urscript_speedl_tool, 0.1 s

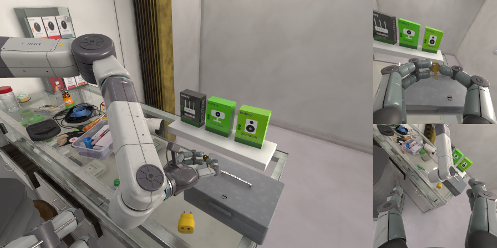R -148 174 67, 9 51 85, 90 -41 15, 126, tips 0 -75 146, 12 74 147, -12 74 147. L 54 366 419, 66 18 73, 75 -23 -62, 12, tips 0 16 130, 12 -13 131, -12 -13 131. Camera 539, 0 52 85, 100 0 0

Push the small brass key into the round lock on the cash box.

speedl(in_tool([-0.001, -0.001, -0.001, 0.00, 0.00, 0.00]), a=5) # right
rq_move(0) # right
set_thumb([0.000, 0.000, 0.000]) # right
set_index([0.000, 0.000, 0.000]) # right
set_middle([0.000, 0.000, 0.000]) # right
speedl(in_tool([-0.098, 0.158, -0.016, 0.22, 0.46, 0.71]), a=5) # left
rq_move(255) # left
set_thumb([0.000, 0.000, 0.000]) # left
set_index([0.000, 0.000, 0.000]) # left
set_middle([0.000, 0.000, 0.000]) # left
